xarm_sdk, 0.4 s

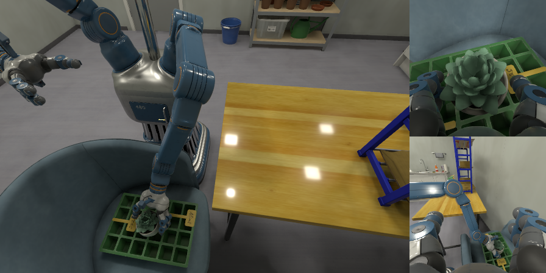R 432 -69 1031, 19 98 -10, 98 -19 -4, 106, tips 0 -65 117, 15 63 118, -15 63 118. L 622 123 572, 73 -17 -66, -23 -97 0, 100, tips 0 62 116, 15 -61 118, -15 -61 117. Camera 768 371 1292, -61 -12 -78, -15 99 -3
right.set_servo_cartesian([431.9, -68.5, 1031.4, -156.9, -84.0, 55.9])
right.set_gripper_position(787)
right.move_thumb(0.0, -65.5, 116.7)
right.move_index(15.3, 63.2, 118.1)
right.move_middle(-15.3, 63.2, 118.1)
left.set_servo_cartesian([621.7, 123.2, 571.5, -179.8, -48.7, -13.2])
left.set_gripper_position(741)
left.move_thumb(0.0, 61.6, 115.9)
left.move_index(15.0, -60.8, 117.6)
left.move_middle(-15.5, -60.9, 117.3)

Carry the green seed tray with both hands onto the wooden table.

right.set_servo_cartesian([481.0, -64.0, 985.4, -150.2, -74.2, 38.5])
right.set_gripper_position(538)
right.move_thumb(0.0, -47.2, 116.0)
right.move_index(15.3, 44.7, 117.5)
right.move_middle(-15.3, 44.7, 117.5)
left.set_servo_cartesian([607.5, 126.3, 594.9, -179.9, -48.6, -13.1])
left.set_gripper_position(717)
left.move_thumb(0.0, 58.6, 115.9)
left.move_index(15.0, -58.8, 117.6)
left.move_middle(-15.5, -57.9, 117.3)
